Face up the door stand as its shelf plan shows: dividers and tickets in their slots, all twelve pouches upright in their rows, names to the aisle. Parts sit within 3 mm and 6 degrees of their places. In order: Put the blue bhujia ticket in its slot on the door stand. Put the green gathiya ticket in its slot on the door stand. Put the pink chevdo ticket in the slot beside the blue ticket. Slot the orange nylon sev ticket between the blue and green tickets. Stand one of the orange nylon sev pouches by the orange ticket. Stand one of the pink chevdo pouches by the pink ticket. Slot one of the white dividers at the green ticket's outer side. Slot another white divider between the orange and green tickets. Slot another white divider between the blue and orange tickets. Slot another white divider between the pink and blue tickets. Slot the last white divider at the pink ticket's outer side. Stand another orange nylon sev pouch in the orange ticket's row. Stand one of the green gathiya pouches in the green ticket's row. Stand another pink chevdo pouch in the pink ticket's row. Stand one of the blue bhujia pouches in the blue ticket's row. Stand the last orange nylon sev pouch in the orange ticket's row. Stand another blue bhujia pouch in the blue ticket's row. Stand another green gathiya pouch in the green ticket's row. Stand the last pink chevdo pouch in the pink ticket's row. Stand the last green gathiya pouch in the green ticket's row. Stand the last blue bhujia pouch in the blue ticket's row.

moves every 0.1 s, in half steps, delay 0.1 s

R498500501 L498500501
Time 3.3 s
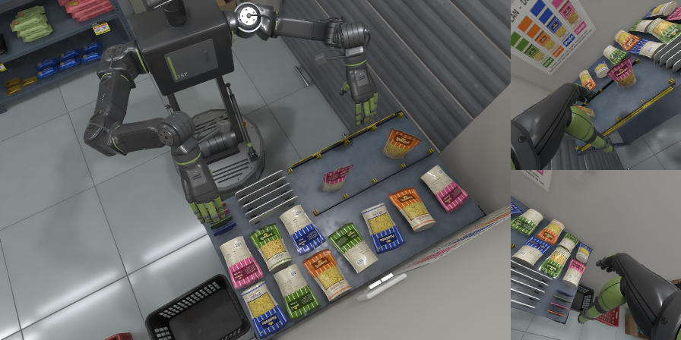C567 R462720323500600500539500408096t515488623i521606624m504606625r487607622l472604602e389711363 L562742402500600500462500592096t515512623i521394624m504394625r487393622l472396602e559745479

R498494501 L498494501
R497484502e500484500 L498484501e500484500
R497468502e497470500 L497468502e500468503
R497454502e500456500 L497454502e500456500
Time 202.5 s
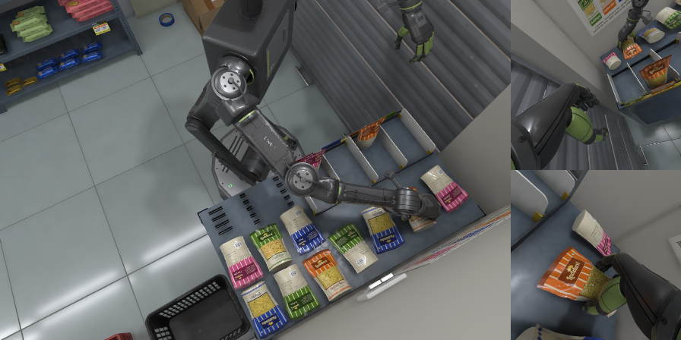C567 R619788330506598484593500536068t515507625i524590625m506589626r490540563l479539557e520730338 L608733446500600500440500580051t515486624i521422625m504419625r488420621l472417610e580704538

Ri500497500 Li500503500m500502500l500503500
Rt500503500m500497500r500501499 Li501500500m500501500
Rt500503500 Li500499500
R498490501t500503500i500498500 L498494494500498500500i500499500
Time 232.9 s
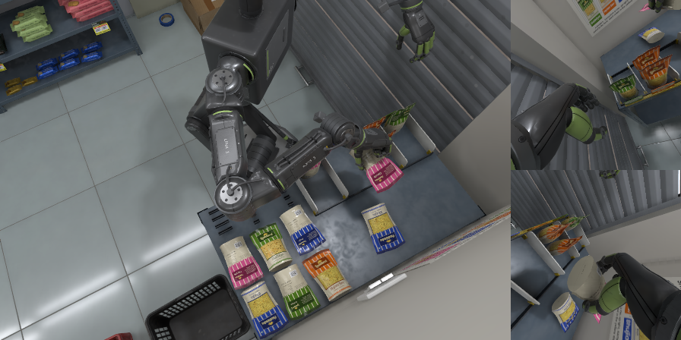C567 R571735356527589464581499559062t515508625i524586625m507585626r490540564l479539558e480702315 L608733446499600500440500580046t514484624i521423625m504423625r487423621l473421609e579700539

R483494500
hold
hold
hold
R498500501
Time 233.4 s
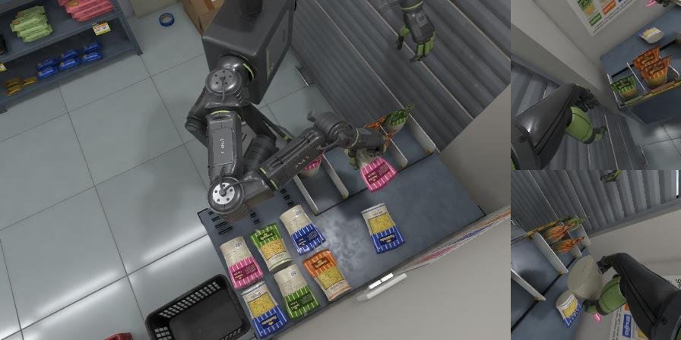C567 R568734355526590464581500559062t515508625i524586625m507585626r490540565l479539558e476701314 L608733446499600500440500580046t514484624i521423625m504423625r487423621l473421609e579700539

hold
hold
R500500503
hold
R498500501
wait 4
B498496493
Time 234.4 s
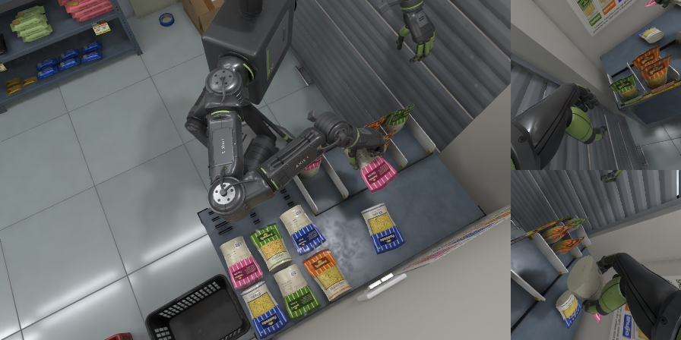C567 R568735356526590464581500559062t515508625i524586625m507585626r490540565l479539558e476702314 L608733446499600500440500580046t514484624i521423625m504423625r487423621l473421609e579700539

L498498501 B493488478
B486479460
B482472447
B480470443
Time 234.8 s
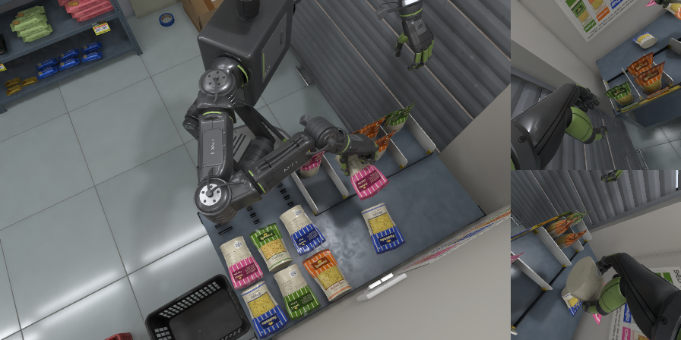C567 R559735348524590462584500554062t515508625i524586625m507585626r490540565l479539558e463702312 L604733435499600500445500584046t514484624i521423625m504423625r487423621l473421609e580699530

B482473449
B487480462
B494490480
hold
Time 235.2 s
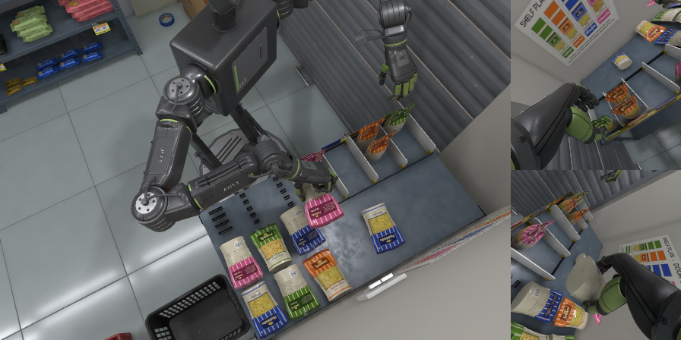C567 R529734329519590460591499540062t515508625i524586625m507585626r490540565l479539558e431702309 L587732409500600500459500591046t514484624i521423625m504423625r487423621l473421609e580699507

hold
hold
hold
hold
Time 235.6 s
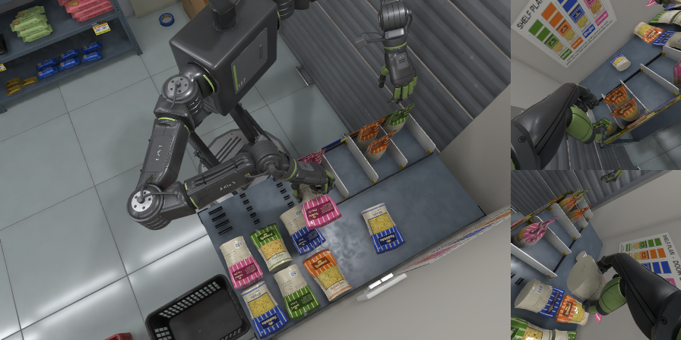C567 R529735330518590459592500540062t515508625i524586625m507585626r490540565l479539558e429702310 L588733408499600500459500591046t514484624i521423625m504423625r487423621l473421609e580699506

hold
hold
hold
hold
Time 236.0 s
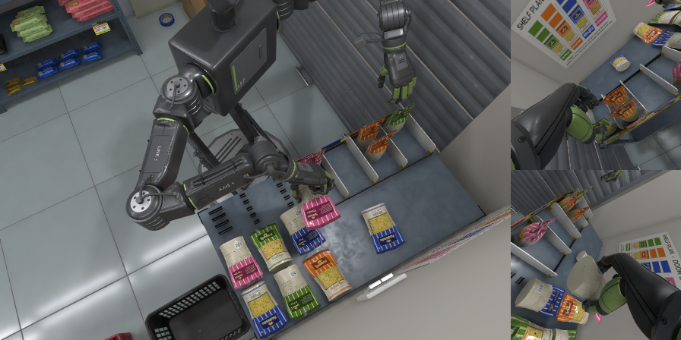C567 R528735329518590459592500539062t515508625i524586625m507585626r490540565l479539558e429702310 L587733408499600500459500591046t514484624i521423625m504423625r487423621l473421609e580699506

R498480501
R498456501
R498430504499498498500
R500412507497492500500 L498496501
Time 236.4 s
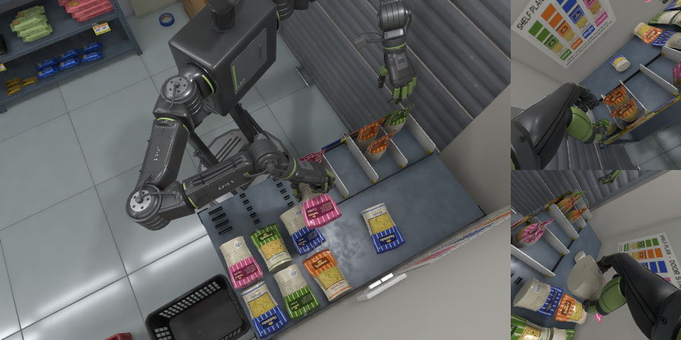C567 R528730329518590459592499539062t515508625i524586625m507585626r490540565l479539558e430700309 L587732408499600500460500591046t514484624i521423625m504423625r487423621l473421609e580699506

R504402517491478497500 L496482501499504498500
R508406529484464491500 L493466497496510498500
R511430536481454487500 L487456492492520496500
R510458539481448484500e498494501 L479454488490528492500
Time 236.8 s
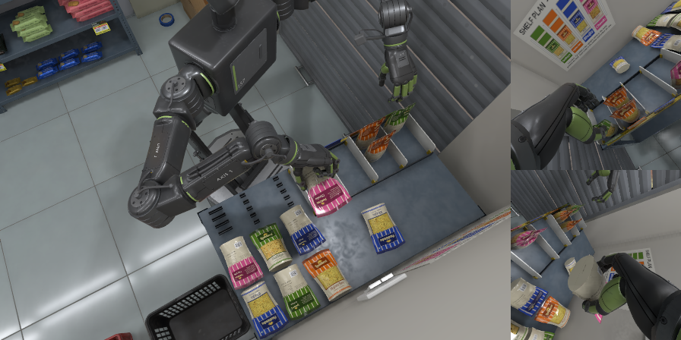C567 R530710332528586457585500553062t515508625i524586625m507585626r490540565l479539558e433694310 L587729408500600499463501593046t514484624i521423625m504423625r487423621l473421609e580699506

R511480536483446483500 L476456483486536490500
R511492536483446480500 L473456479482540491500
R511504536485446479500 L473460482481542494500
R512510535488446476500 L473464482481544494500
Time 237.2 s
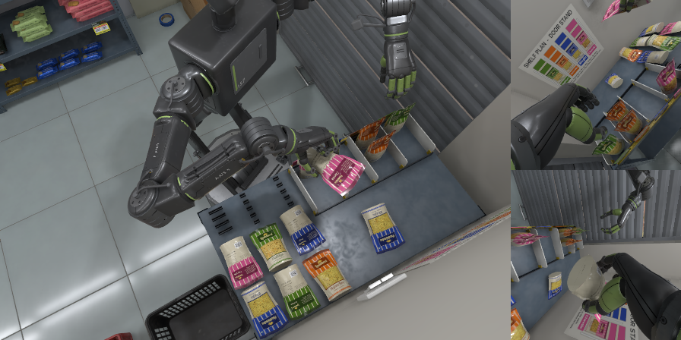C567 R534704341555575462557500582062t515508625i524586625m507585626r490540565l479539558e433695310 L582719403505599488488513598046t514484624i521423625m504423625r487423621l473421609e580698505

R513514532490446475500 L473468479481544497500
R512518531493448476500 L473470479480544499500
R513522530496450476500 L473474479480544499500
R515524529498452477500 L474474477478544500500e508512477
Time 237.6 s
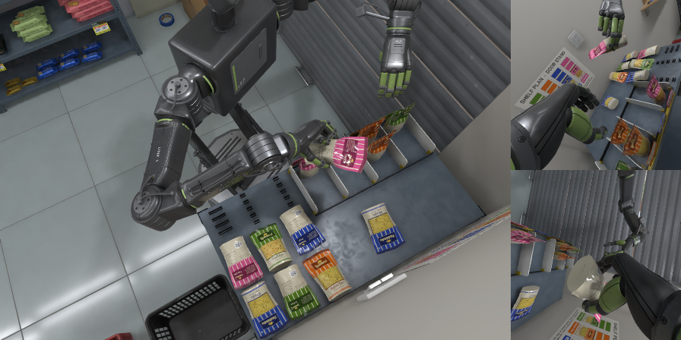C567 R537706349578561484520500598062t515508625i524586625m507585626r490540565l479539558e432703309 L577711398501596472520527594046t514484624i521423625m504423625r487423621l473421609e581700504

R515528529498452477500e524542500 L474476477480544502500
R515532531500448476500e533546502 L474480477479544505500
R517534532504446475500 L474482477480542507500
R519538531507446475500 L474484477481542508500
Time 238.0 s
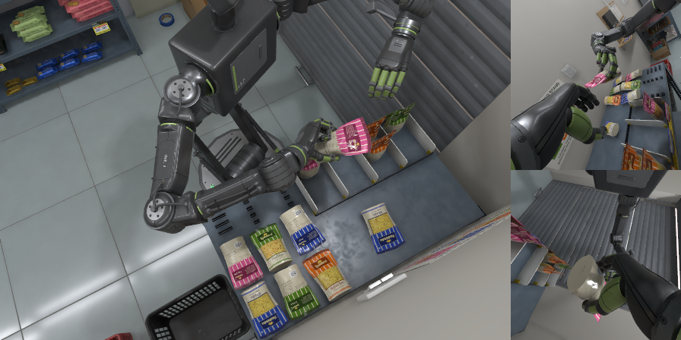C567 R541712356587546515483500599062t515508625i524586625m507585626r490540565l479539558e438712309 L571706393488590459549541577046t514484624i521423625m504423625r487423621l473421609e583704497

R519542531509448474500 L476486476484540509500
R520542532510448476500 L476490476485538510500
R518538529511454480500e579566533 L477494477487532509500
R516534526510462486500e574564539 L479498480491526509500
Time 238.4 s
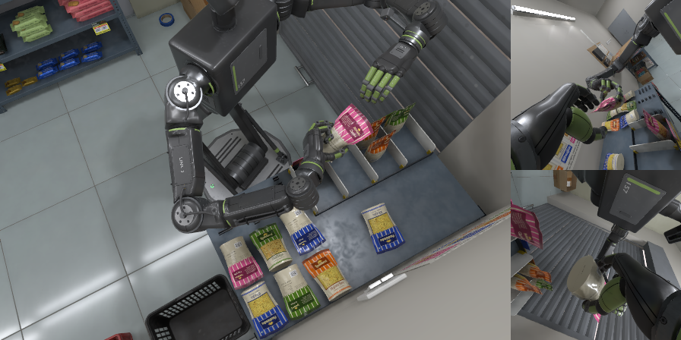C567 R545720364581528552446500584062t515508625i524586625m507585626r490540565l479539558e452726313 L565702387469583454565554553046t514484624i521423625m504423625r487423621l473421609e585709485

R511530519508472490500e557550536 L480502485495520506500
R506522513505482494500e537530525 L484506487495512503500
R503512508502490496500 L490504492497506502500
hold
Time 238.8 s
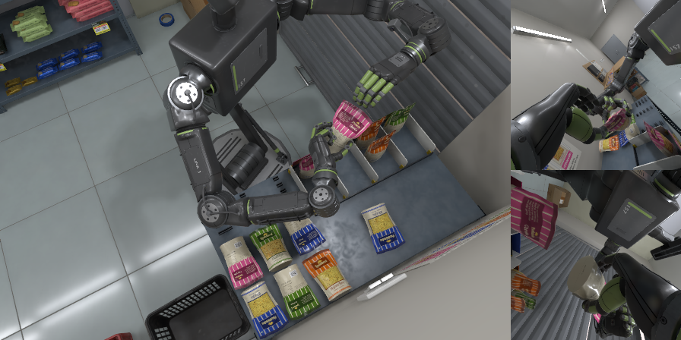C567 R548726369568518571428500570062t515508625i524586625m507585626r490540565l479539558e464737320 L561702383458579455570560540046t514484624i521423625m504423625r487423621l473421609e585712476

hold
hold
hold
L502516503499498506500t501508500i500492500m500492500r500491500l500494501
L505532504498496511500
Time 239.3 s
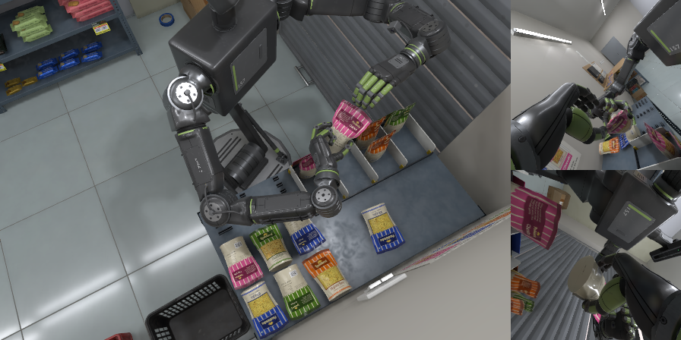C567 R548726369568517572427501568062t515508625i524586625m507585626r490540565l479539558e465738320 L561703383457578455570560539046t514484624i521423625m504423625r487423621l473421609e585712476

L499538496497498509500
L488536486l500497499
L475540478498500501500t500501500i500499500
L469544473e496520491
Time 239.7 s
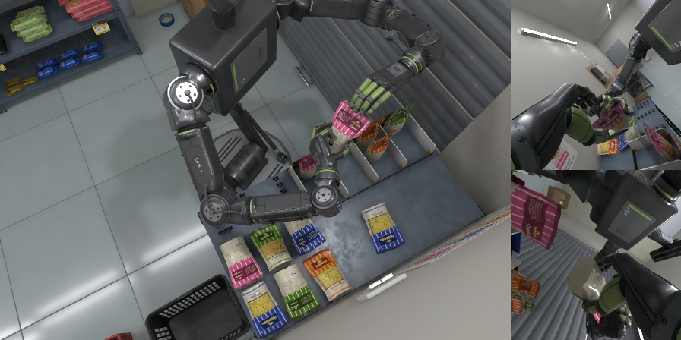C567 R548726369568517572427501569062t515508625i524586625m507585626r490540565l479539558e465738320 L561710381453575453565565539061t515491624i521415625m504415625r487414621l472414610e585718477

L471540476
L480528482
L487516492
hold
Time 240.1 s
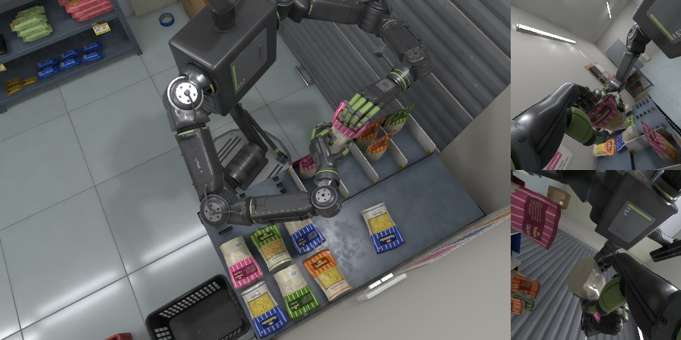C567 R548726369568517572427501569062t515508625i524586625m507585626r490540565l479539558e465738320 L555718376453575453565565538062t515492624i521415625m504415625r487414621l472412609e584722474

L498500501
hold
Lt501491500i500507500m500507500
Lt502479501i501508501m500508502
Lt501482501i502506501m499507502
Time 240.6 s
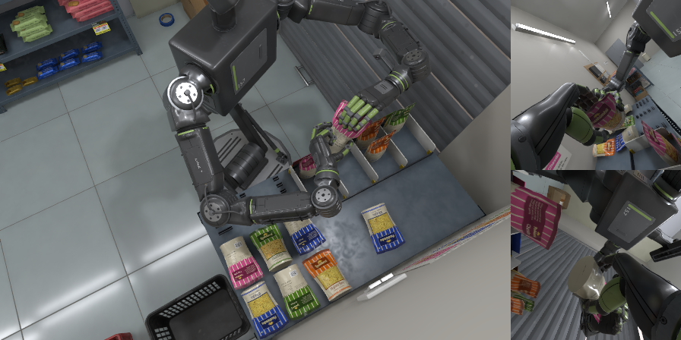C567 R548726369568517572427501569062t515508625i524586625m507585626r490540565l479539558e465738320 L555719376453575453565566538058t515490624i521417625m504417625r487414621l472412609e584723474

Lt501482500i502506501m499507502
Lt502484498i501506501m500509500
Lt502488499i500506501m500510500
Lt501493499i499507500m500510499
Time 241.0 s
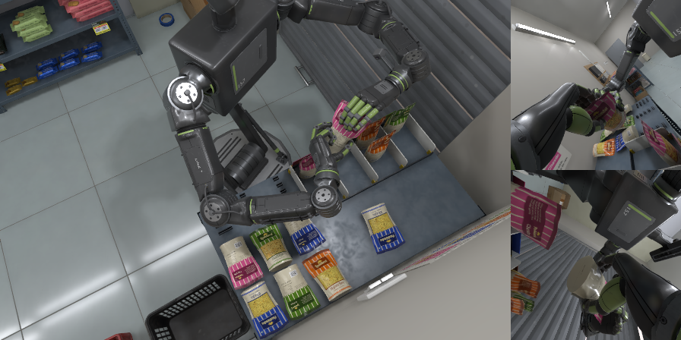C567 R548726369568517572427501569062t515508625i524586625m507585626r490540565l479539558e465738320 L555719376453575453565565538025t517466625i523426627m503427628r487414621l472412609e584723474

Li499509499m500510498
Li499509499m501511497
Li499509499m501511497
Li499509498m501509497
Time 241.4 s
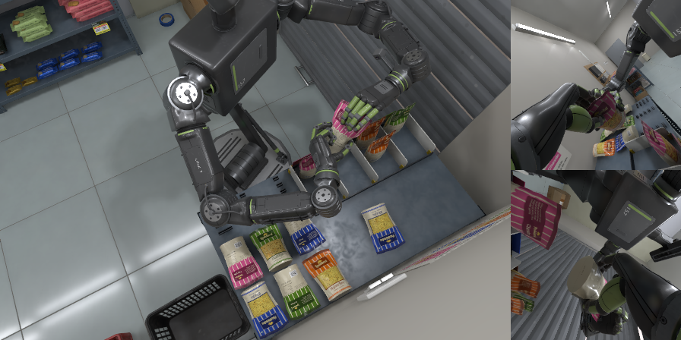C567 R548726369568517572427501568062t515508625i524586625m507585626r490540565l479539558e465738320 L555719376453575453565566538011t518462625i522434627m503439626r487414621l472412609e584723474

Li499510498
Li499510498
Lm500503499
hold
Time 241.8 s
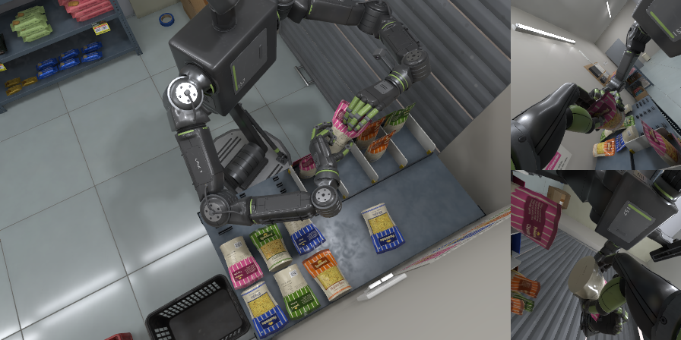C567 R548726369568517572427501568062t515508625i524586625m507585626r490540565l479539558e465738320 L555719376453574453565566538004t518463625i521443626m504445624r487414621l472412609e584723474

hold
Rr500500501
Rt500497501i500503501m500503500l500500501
Rt500489501i500508501m500511500e502510506
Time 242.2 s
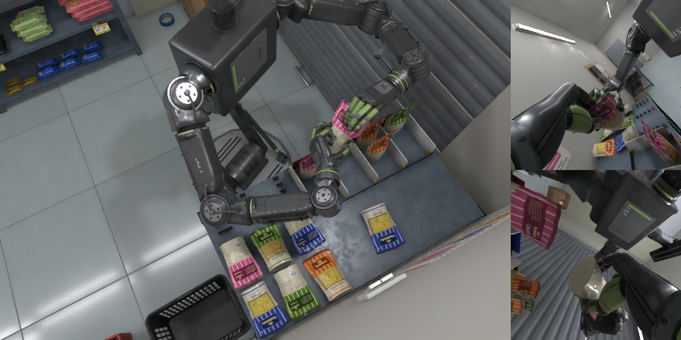C567 R548726369568517572427501569062t515508625i524586625m507585626r490540565l479539558e465738320 L555719376453574453565566538002t518463625i521445625m504447624r487414621l472412609e584723474

Rt499485499i500514500m500516500r500500501
Rt499488499i499509500m500513500
Ri500507499
R496498501
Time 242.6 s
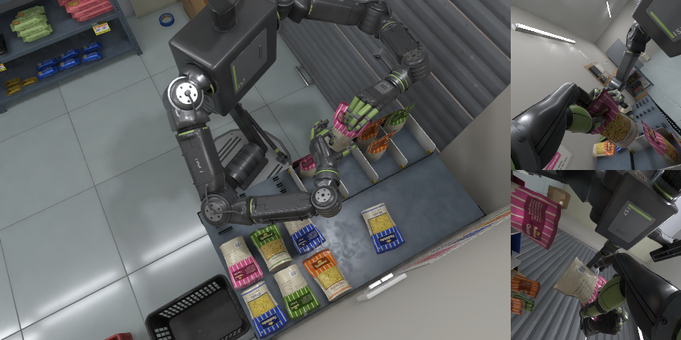C567 R548726369568517572427501569091t515494625i524599626m507600626r490540566l479539559e465739321 L555719376453575453565565538001t518462625i521445625m504447624r487414621l472412609e584723474

R487488492e497502500
R477474482e489498495
R469462473
R467450467
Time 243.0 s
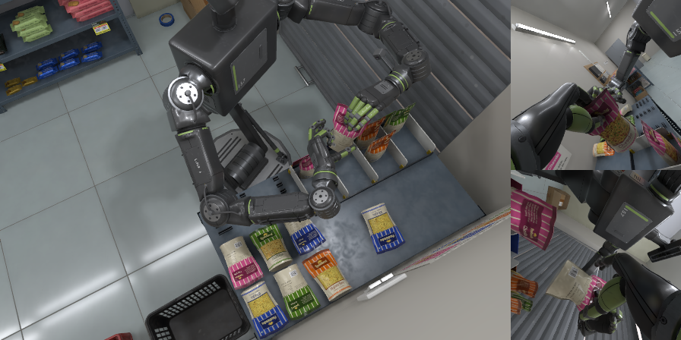C567 R546724367568517572427501569095t515492624i524602625m507602626r490540566l479539559e464739321 L555719376453575453565565538000t518462625i521446625m504447624r487414621l472412609e584723474

R472432463498504501500
R482420464496510505500
R496420459491524511500e487442475
R508426453485538518500e481430472
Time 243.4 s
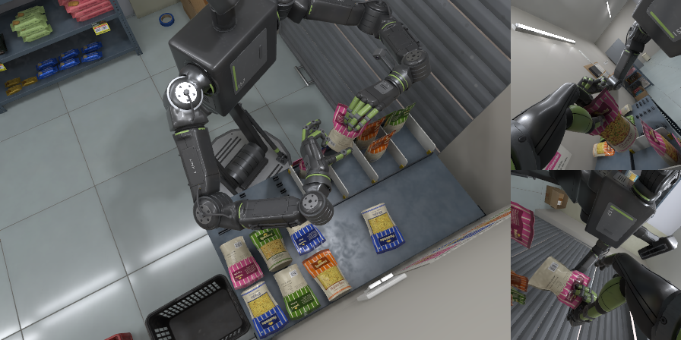C567 R541710359570519569430501571095t515492624i524602625m507602626r490540566l479539559e461732317 L555719376453575453565565538000t518462625i521446625m504447624r487414621l472412609e584723474

R521450454484546523500e480438478
R531476461484550526500e481448484
R538496466486552529500
R540510470489552530500 L500496503
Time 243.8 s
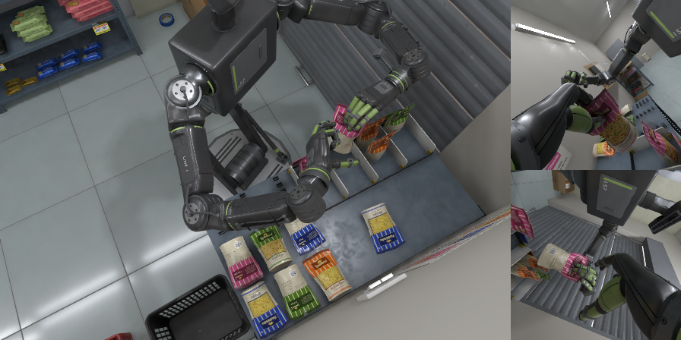C567 R546700348583539541456500590096t515492624i524602625m507602626r490540566l479539559e457719312 L555719376453575453565565538000t518462625i521446625m504447624r487414621l472412609e584723474

R542522473493552529500 L498482501500498500500
R545528474496552529500 L496464501502496499500
R546536475497552531500 L492446496504488495500
R547542477500552532500 L489434491509480491500e509444503
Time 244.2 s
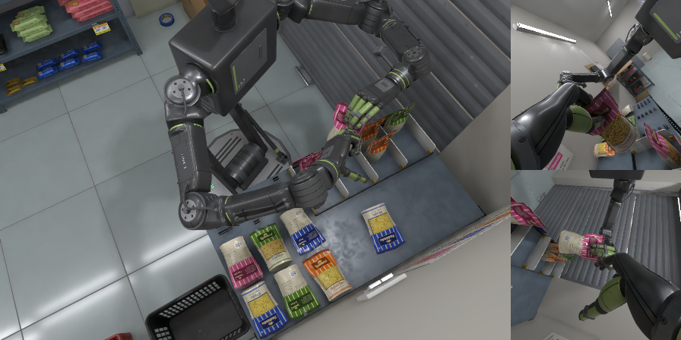C567 R555704340581559506493500600096t515492624i524602625m507602626r490540566l479539559e458712311 L555715375454575453565565540000t518462625i521446625m504447624r487414621l472412609e584721474

R548546478503552529500 L481444484514468488500e510426510
R553552478506552530500 L477458477519458485500e507418517
R553560478511552529500 L477480477520454486500e501418509
R553566478514552527500 L478494476519456489500e497418502
